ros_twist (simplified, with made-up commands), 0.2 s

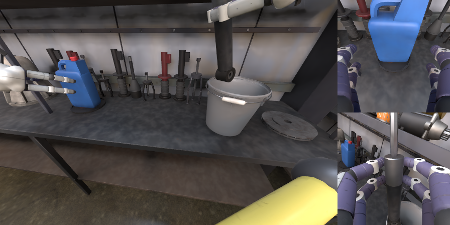R 517 -319 556, 98 16 -10, 19 -92 35, 43, tips 29 -33 234, 29 36 234, -29 35 234, -29 -34 233. L 955 381 232, 77 -40 -50, -46 -89 0, 202, tips 29 116 235, 29 -117 235, -29 -117 235, -29 117 235. Camera 155 -30 464, 78 -28 -56, -34 -94 0

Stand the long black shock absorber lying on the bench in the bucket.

right_twist: {linear: {x: -0.043, y: -0.140, z: -0.093}, angular: {x: -0.13, y: 0.12, z: 0.43}}
right_gripper: {position: 0.029}
right_thumb: {thumb_x: 0.000, thumb_y: 0.000, thumb_z: 0.000}
right_index: {index_x: 0.000, index_y: 0.000, index_z: 0.000}
right_middle: {middle_x: 0.000, middle_y: 0.000, middle_z: 0.000}
right_ring: {ring_x: 0.000, ring_y: 0.000, ring_z: 0.000}
left_twist: {linear: {x: 0.002, y: -0.005, z: 0.000}, angular: {x: 0.00, y: 0.00, z: 0.00}}
left_gripper: {position: 0.202}
left_thumb: {thumb_x: 0.000, thumb_y: 0.000, thumb_z: 0.000}
left_index: {index_x: 0.000, index_y: 0.000, index_z: 0.000}
left_middle: {middle_x: 0.000, middle_y: 0.000, middle_z: 0.000}
left_ring: {ring_x: 0.000, ring_y: 0.000, ring_z: 0.000}
